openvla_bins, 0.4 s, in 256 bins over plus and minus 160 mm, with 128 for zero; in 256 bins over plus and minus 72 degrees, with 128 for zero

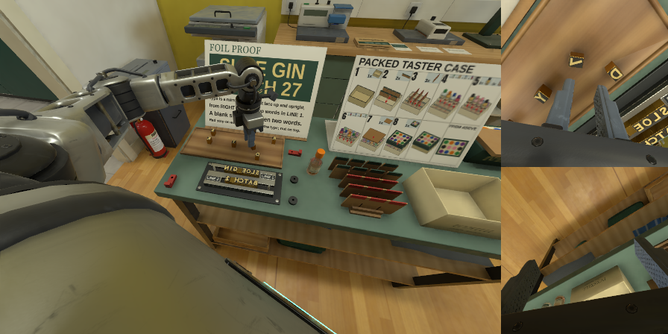R 418 155 129, 0 62 79, -85 -41 32, 110. L -4 -90 562, 0 62 78, 36 73 -58, 25. Base. Head 31 52. Camera 453, 0 -62 -79

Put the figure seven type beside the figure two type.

128 128 128 128 128 128 255 134 123 144 128 124 123 57 128 128 128 128 128
